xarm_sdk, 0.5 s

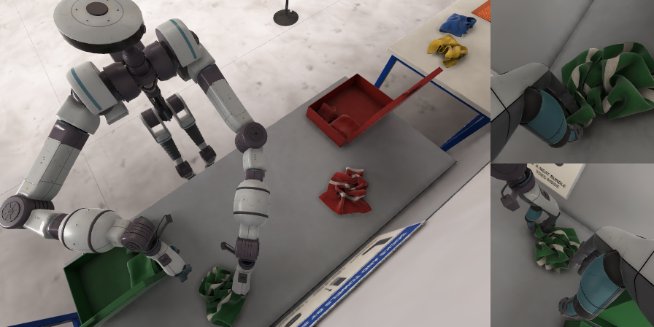R 713 -290 1004, -9 0 -100, 100 -1 -9, 56, tips 22 20 153, 30 96 154, 5 96 154. L 914 -149 847, 3 -2 -100, -72 69 -3, 19, tips 21 -38 153, 30 -78 155, 6 -76 155. Base. Camera 942 -53 1988, -38 20 -90, 58 81 -7
right.set_servo_cartesian([713.2, -289.7, 1003.9, -174.7, -0.2, 89.5])
right.set_gripper_position(397)
right.move_thumb(21.5, 19.9, 153.4)
right.move_index(30.0, 95.6, 154.5)
right.move_middle(5.5, 96.2, 154.3)
left.set_servo_cartesian([913.7, -149.2, 847.2, -178.3, 0.4, -133.9])
left.set_gripper_position(137)
left.move_thumb(21.4, -37.6, 153.5)
left.move_index(30.0, -78.5, 155.4)
left.move_middle(5.8, -75.9, 154.8)
base.move(0.0, 0.0, 0.0)

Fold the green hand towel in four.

right.set_servo_cartesian([713.8, -289.8, 1003.7, -174.7, -0.2, 89.5])
right.set_gripper_position(399)
right.move_thumb(21.6, 20.0, 153.4)
right.move_index(30.0, 96.1, 154.4)
right.move_middle(5.6, 95.5, 154.2)
left.set_servo_cartesian([915.2, -150.3, 843.1, -178.9, 0.4, -133.9])
left.set_gripper_position(0)
left.move_thumb(21.2, -41.7, 153.0)
left.move_index(30.0, -77.0, 154.5)
left.move_middle(5.7, -66.0, 154.5)
base.move(0.0, 0.1, 0.0)
